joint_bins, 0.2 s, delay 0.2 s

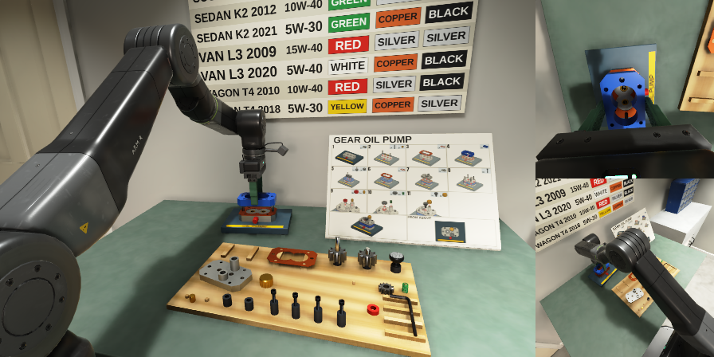R joints -2 65 42 0 73 87, 762 -44 92, 0 1 -100, -100 -9 0, 68. Torso joints 529. Base. Camera -94 -308 410, 93 25 -28, 24 -97 -5

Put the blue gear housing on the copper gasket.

128 131 129 128 124 128 133 128 128 128 128
